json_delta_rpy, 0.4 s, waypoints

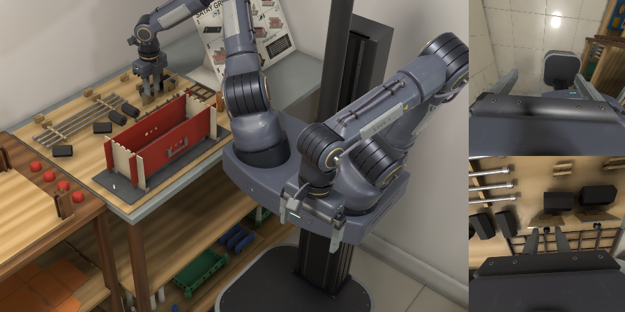R 25 -627 69, 0 -1 -100, -100 1 0, 30. L 385 221 276, 0 0 -100, 0 -100 0, 110. Base. Camera 1134 625 1178, -59 -48 -64, -64 77 2

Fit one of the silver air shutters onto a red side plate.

{"right": {"position": {"x": -0.7, "y": 0.2, "z": -15.6}, "rotation": {"roll": -0.3, "pitch": 0.0, "yaw": 0.0}}, "left": {"position": {"x": 0.0, "y": 0.1, "z": 0.0}, "rotation": {"roll": 0.0, "pitch": 0.1, "yaw": 0.0}}}
